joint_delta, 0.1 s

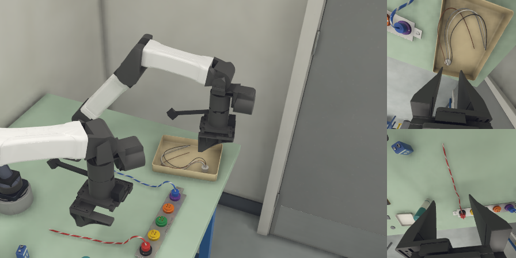R joints 43 16 87 79 88 45, 261 -64 121, -4 1 -100, 4 100 0, 75. L joints 0 38 59 82 90 8, 455 293 96, 2 -1 -100, -13 99 -1, 38. Camera 654 -707 955, -17 77 -62, 96 26 5

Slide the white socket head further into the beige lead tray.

L501556431513500511500
